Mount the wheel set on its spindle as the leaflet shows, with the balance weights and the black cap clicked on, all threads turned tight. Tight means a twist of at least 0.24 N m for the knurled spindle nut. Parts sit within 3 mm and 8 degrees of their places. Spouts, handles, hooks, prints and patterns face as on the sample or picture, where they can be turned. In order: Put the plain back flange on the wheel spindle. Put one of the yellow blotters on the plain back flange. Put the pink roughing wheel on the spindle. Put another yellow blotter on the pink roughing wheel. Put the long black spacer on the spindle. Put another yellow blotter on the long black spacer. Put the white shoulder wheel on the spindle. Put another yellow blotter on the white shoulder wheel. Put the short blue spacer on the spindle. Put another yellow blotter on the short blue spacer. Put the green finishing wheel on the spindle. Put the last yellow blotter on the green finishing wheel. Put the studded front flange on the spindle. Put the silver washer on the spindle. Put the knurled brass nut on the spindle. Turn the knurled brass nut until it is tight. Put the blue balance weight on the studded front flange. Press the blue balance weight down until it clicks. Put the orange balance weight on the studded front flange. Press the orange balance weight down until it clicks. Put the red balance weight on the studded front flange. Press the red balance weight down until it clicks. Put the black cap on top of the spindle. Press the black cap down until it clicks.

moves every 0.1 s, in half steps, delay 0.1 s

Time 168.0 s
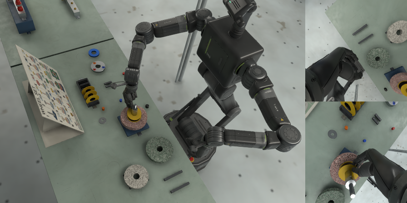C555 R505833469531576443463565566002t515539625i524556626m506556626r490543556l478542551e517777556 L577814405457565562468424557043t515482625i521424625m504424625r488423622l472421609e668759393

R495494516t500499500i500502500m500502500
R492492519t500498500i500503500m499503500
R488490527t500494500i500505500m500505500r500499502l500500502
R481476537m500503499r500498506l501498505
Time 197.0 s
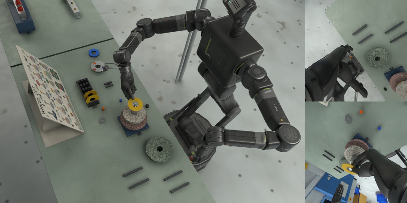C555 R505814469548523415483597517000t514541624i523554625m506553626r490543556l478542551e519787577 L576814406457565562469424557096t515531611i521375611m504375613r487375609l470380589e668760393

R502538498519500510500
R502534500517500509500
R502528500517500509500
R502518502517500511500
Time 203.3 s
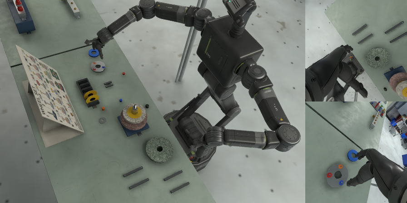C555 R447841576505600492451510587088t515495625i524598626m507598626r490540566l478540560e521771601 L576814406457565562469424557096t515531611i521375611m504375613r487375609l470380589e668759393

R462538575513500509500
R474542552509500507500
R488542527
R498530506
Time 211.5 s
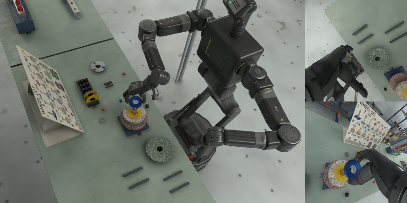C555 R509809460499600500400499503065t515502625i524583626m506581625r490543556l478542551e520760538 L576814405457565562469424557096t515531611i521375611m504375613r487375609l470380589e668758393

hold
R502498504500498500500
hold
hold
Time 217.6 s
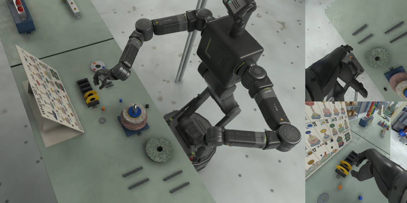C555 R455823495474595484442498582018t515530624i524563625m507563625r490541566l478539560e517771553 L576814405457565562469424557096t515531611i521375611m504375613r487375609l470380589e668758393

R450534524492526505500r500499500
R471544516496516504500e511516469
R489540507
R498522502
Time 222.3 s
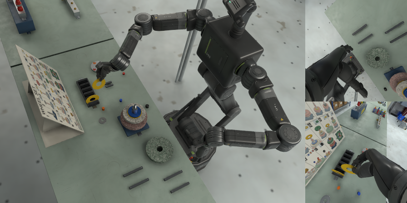C555 R462817501481594471451516586000t515540624i524553625m506553625r490542556l478542551e515769565 L576814405457565562469424557096t515531611i521375611m504375613r487375609l470380589e668758393

R535492485470494473500
R537490485468492475500
R537490485468492475500e501506534
R535490487470492473500
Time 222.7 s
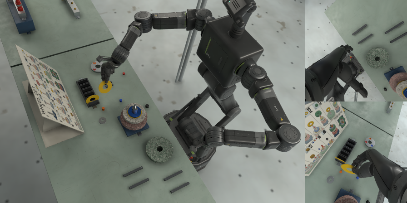C555 R470815496498587451452542577000t515540624i524553625m506553625r490542556l478542551e515771572 L576814405457565562469424557096t515531611i521375611m504375613r487375609l470380589e668758393

R535490485470492473500
R535494485470492473500
R537494485468492473500
R537492485468492473500
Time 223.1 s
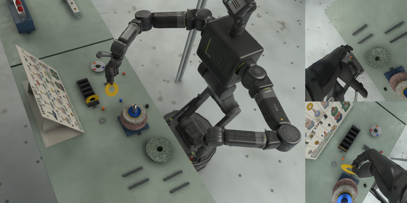C555 R478813492516574435458565564000t515540624i524553625m506553625r490542556l478542551e516774577 L576814405457565562469424557096t515531611i521375611m504375613r487375609l470380589e668758393

R537492485470492475500
R536494483470494475500
R538494483468492473500
R538494483468492473500
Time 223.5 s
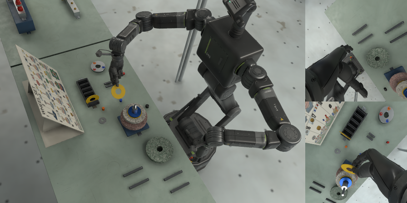C555 R485812488531555423468583546000t515540624i524553625m506553625r490542556l478542551e517779581 L576814406457565562469424557096t515531611i521375611m504375613r487375609l470380589e668758393

R538494483468492473500
R538494483470492475500
R538496483470492475500
R542496475470494475500
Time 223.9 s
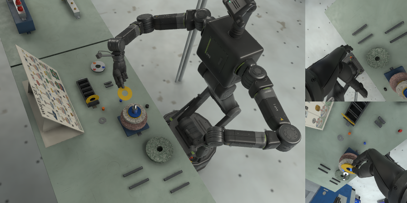C555 R493810484543532415482595526000t515540624i524553625m506553625r490542556l478542551e520785583 L576814406457565562469424557096t515531611i521375611m504375613r487375609l470380589e668758393

R545498466472494476500e510530495
R544500451481496484500
R543506443489496491500
R536506447
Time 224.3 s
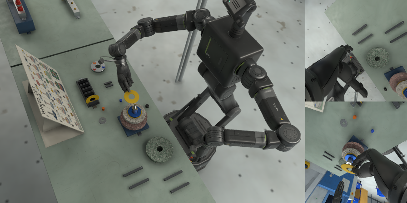C555 R502809475548514414493599512000t515540624i524553625m506553625r490542556l478542551e521790580 L576814406457565562469424557096t515531611i521375611m504375613r487375609l470380589e668758393

R525506460
R512500479
hold
R502498504
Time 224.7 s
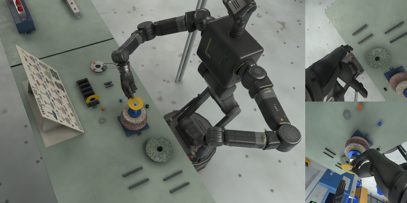C555 R505810469549514414493599512000t515540624i524553625m506553625r490542556l478542551e521791576 L576814405457565562469424557096t515531611i521375611m504375613r487375609l470380589e668758393

hold
Rt500507497r500501499
R500500502502500502500
R500502502506500502500
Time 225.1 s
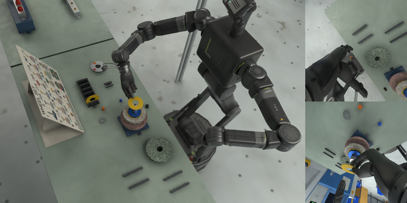C555 R505811469549514414493599512000t515540624i524553625m506553625r490543556l478542551e521791576 L576814406457565562469424557096t515531611i521375611m504375613r487375609l470380589e668758393

R500508502512498505500
R502516500515498507500
R502522500517500509500
R502526500517500509500
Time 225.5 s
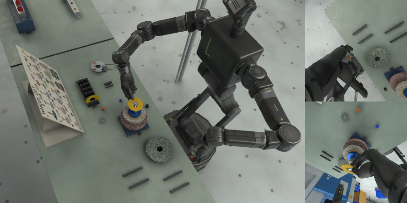C555 R505814469548524416488597521000t515540624i524553625m506553625r490543556l478542550e520790574 L576814405457565562469424557096t515531611i521375611m504375613r487375609l470380589e668758393

R502526502517500511500
R502524500517500511500
R502518500519500512500
R502512500519500510500
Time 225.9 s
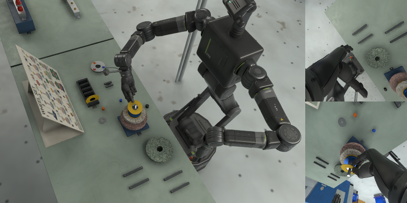C555 R505820468546538420481593533000t515540624i524553625m506553625r490543556l478542550e519788570 L576814406457565562469424557096t515531611i521375611m504375613r487375609l470380589e668758393

R500506502517500509500
R502504502517500509500
R502504502519500510500
R502504502519500512500
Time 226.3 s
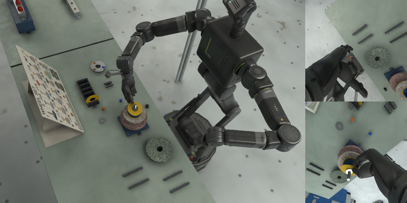C555 R505822468543550425476586544000t515540624i524553625m506553625r490543556l478542550e518785566 L576814405457565562469424557096t515531611i521375611m504375613r487375609l470380589e668758393

R502506500519500512500
R504506500517500509500
R502506500517500509500
R502506500517500509500
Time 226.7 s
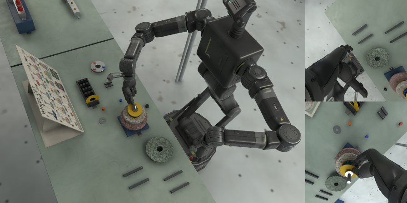C555 R505824468539562432470578554000t515540624i524553625m506553625r490543556l478542550e518782562 L576814405457565562469424557096t515531611i521375611m504375613r487375609l470380589e668758393

R502506502517500509500
R502506502517500509500
R502504502517500509500
R500502502515500509500
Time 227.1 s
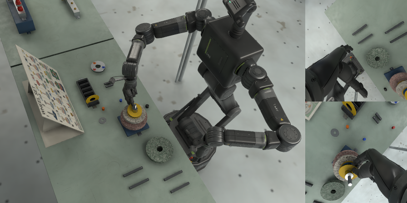C555 R505826468535572440465569563000t515540624i524553625m506554625r490543556l478542550e518780557 L576814405457565562469424557096t515531611i521375611m504375613r487375609l470380589e668758393

R500502502509500507500
hold
Rt501507498m500494497
hold
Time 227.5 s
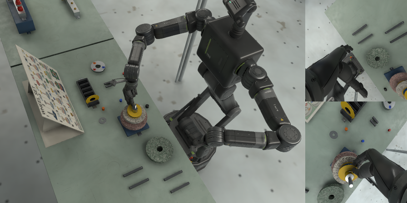C555 R505826468533576443463565566000t515540624i524553625m507554626r490543556l478542550e518779555 L576814406457565562469424557096t515531611i521375611m504375613r487375609l470380589e668758393

hold
R500498506t501504499i499497499m499497499
R499496508t500501500i500501500m499500500
R497496512t500499500m500501500e496490504
R495494514t500499500i500502500m500502500
R493494517t500498500i500502500m500502500
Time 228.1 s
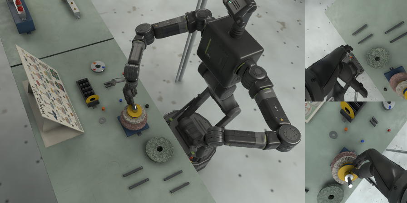C555 R505826469533576444463565566003t515538624i524555626m506556626r490543556l478542550e517778556 L576814405457565562469424557096t515531611i521375611m504375613r487375609l470380589e668758393

R492494521t500497500i500503500m500503500r500500501
R488490527t500497500i500504500m500504499r500497503l500499501
R483480535r500498506l501498505
R481466541t500498500r500499504l500498504
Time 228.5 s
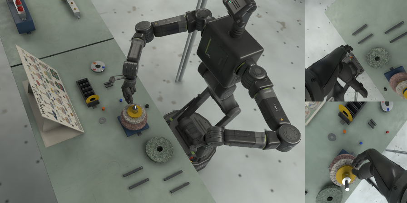C555 R502825473533576444463565566009t515535624i524559625m506559625r490541558l478541551e517777560 L576814406457565562469424557096t515531611i521375611m504375613r487375609l470380589e668758393

R481458541500500500500r500500506l500499506
R483460535
R488468527r500500504l501500504
R493482517
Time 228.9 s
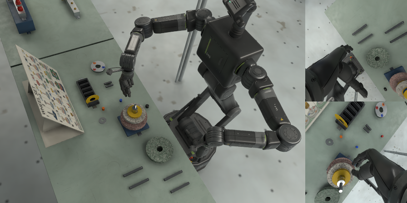C555 R499818480533576444463565566011t515534624i524560626m506560625r490540564l478539558e515774566 L576814406457565562469424557096t515531611i521375611m504375613r487375609l470380589e668758393

hold
hold
hold
Li500501501
R502498502 Lt500496503i500505505m500502502r500501501
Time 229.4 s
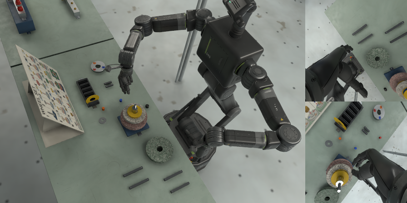C555 R498816482533576444463565566012t515534624i524560626m506560625r490540566l479539559e515774566 L576814405457565562469424557096t515531611i521376611m504375613r487375609l470380589e668758393

Lt502491508i500512510m500508507r500506505l501502503
Lt501485510i500514510m500511509r500507506l501507507
Lt502486508i500514508m500512509r500515510l500509509
Lt499490504m500511506l501511509
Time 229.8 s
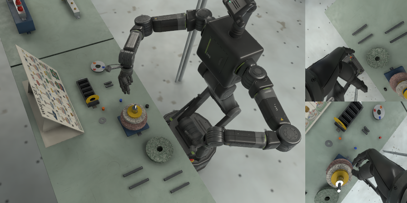C555 R498816482533576444463565566012t515534624i524560626m506560625r490540566l479539559e515774566 L576814405457565562469424557096t516517621i521390622m504386622r487383616l471386595e668758393

Lr500510505l500507505
Lr500504502l501506504
hold
Rt500498501i500503501 Lm500501500
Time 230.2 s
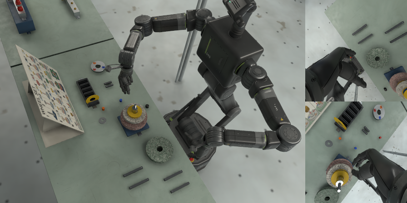C555 R498816482533576444463565566012t515534624i524560626m506560625r490540566l479539559e515774566 L576814405457565562469424557096t515512623i521394624m504393625r487393621l472397603e668758393

Rt500489503i500514503m500507502r500499505l500499501
Rt500473502i499530502m500522503r499501525l501497513
Rt500463499i499535499m499533502r497526550l499509538
Rt501466496i497530495m498533499r496555549l493541546
Ri497517496m498524497r498563527l491562528
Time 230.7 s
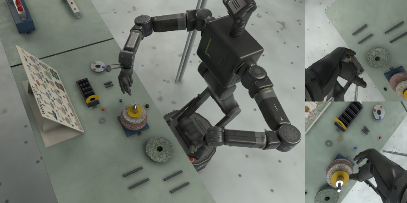C555 R498816482533576444463565566074t514502626i523594627m506588628r488552608l479540589e515774566 L576814405457565562469424557096t515512623i521394624m504394625r487393621l472397603e668758393

Rm499513498r500536505l495550505
Rr501517498l499526494
Rr500507498l501510495
Rr500505499l500505497
